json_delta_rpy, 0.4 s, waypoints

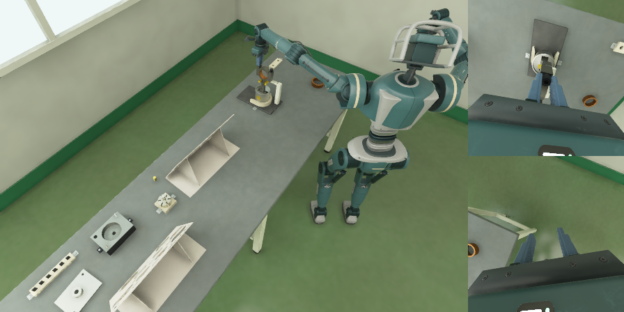R 636 -350 328, 37 1 -93, 0 -100 -1, 44. L 455 629 291, 0 -1 -100, 80 -59 0, 17. Base. Camera -1045 747 1409, 59 2 -81, 2 -100 -1

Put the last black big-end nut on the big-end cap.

{"right": {"position": {"x": 0.3, "y": -0.2, "z": -0.1}}, "left": {"position": {"x": 0.0, "y": 0.1, "z": -5.0}, "rotation": {"roll": -0.3, "pitch": -0.2, "yaw": -20.6}, "grip": 0.11}}
